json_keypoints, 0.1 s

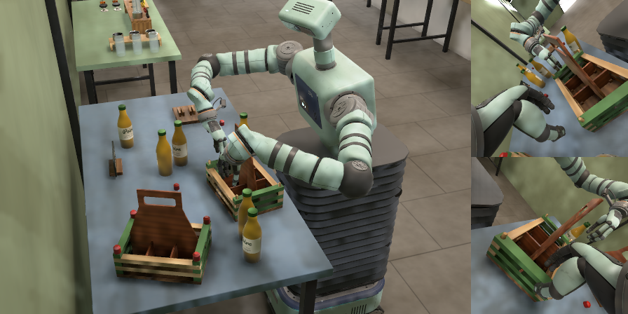R 439 23 105, -4 1 -100, -16 99 1, 33, tips 13 16 104, 18 62 105, 3 62 106. L 472 250 163, 0 0 -100, -27 96 0, 34, tips 13 -16 105, 18 -62 106, 4 -63 106. Base. Camera 802 1418 1019, -24 -81 -54, -96 29 -1
{"right": {"points": [444.0, 22.1, 224.7, 443.3, -3.3, 104.4, 434.7, 49.4, 105.2], "thumb": [12.7, 16.2, 104.3], "index": [17.6, 62.1, 105.2], "middle": [2.9, 62.3, 105.7]}, "left": {"points": [472.2, 250.4, 282.9, 464.4, 276.0, 162.8, 478.9, 224.0, 162.9], "thumb": [12.5, -15.9, 104.6], "index": [17.6, -62.2, 105.5], "middle": [3.8, -62.8, 105.7]}, "base": [0.0, 0.0, 0.000]}

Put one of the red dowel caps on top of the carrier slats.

{"right": {"points": [445.5, -17.1, 232.2, 441.9, -41.3, 111.8, 439.8, 12.0, 112.9], "thumb": [12.4, 15.5, 104.3], "index": [17.7, 62.7, 105.4], "middle": [3.0, 62.4, 105.6]}, "left": {"points": [472.0, 249.6, 283.1, 464.2, 275.6, 163.1, 478.7, 223.1, 163.2], "thumb": [12.4, -16.0, 104.6], "index": [17.6, -62.1, 105.5], "middle": [3.8, -62.9, 105.7]}}
